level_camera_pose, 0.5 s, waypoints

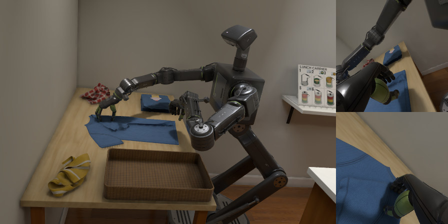R -252 704 1516, 0 100 5, -97 2 -26, 47, tips 15 16 125, 21 78 125, 4 78 125, -12 78 122, -27 80 109. L 141 615 1477, -4 96 29, 32 28 -90, 29, tips 15 -25 124, 21 -68 125, 4 -69 125, -12 -69 122, -28 -71 109. Base. Camera 722, 5 38 93, 99 -13 0
R437676629500600505403502474047t500500500i500500500m500500500r500500500l500500500 L535654619496596529532528410029t500500500i500500500m500500500r500500500l500500500 B500500500

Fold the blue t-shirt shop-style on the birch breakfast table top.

Rt499500500i500501500 L517648602498599512577509437029m500499500
